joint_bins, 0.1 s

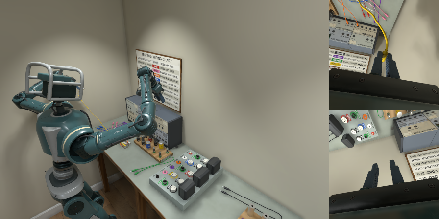R joints 114 39 -73 89 85 -103 49, 530 -200 1310, 50 0 -86, 0 100 0, 28. L joints 79 123 -58 106 112 -69 -13, 306 582 1216, 68 1 -74, -1 100 0, 10. Torso joints 446. Base. Camera -137 -1056 1779, 56 70 -44, 77 -64 -2

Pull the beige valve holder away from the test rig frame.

128 128 128 128 128 128 128 64 129 127 132 127 131 125 126 0 128 128 128 128
